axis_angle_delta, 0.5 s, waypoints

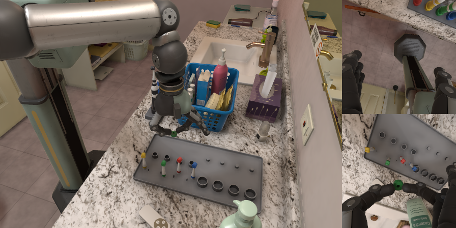R 517 -413 197, 5 0 -100, 95 30 4, 11, tips 0 -16 129, 23 87 140, 0 13 131, -23 87 141. L 301 205 345, 0 0 -100, 0 -100 0, 126, tips 0 76 145, 23 -74 147, 0 -74 147, -23 -74 147. Base. Camera 538 -893 670, -5 76 -64, 100 6 0

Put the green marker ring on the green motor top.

right position: -2.1 14.1 0.9; rotation: -0.02 0.04 1.00 33.8; gripper: 0.0; thumb: 0.0 0.3 -0.1; index: 0.0 0.0 0.0; middle: 0.0 -0.5 -0.2; ring: 0.0 0.0 0.0
left position: 0.0 0.0 0.0; rotation: -0.63 -0.78 -0.05 0.1
base: 0.0 0.0 0.0
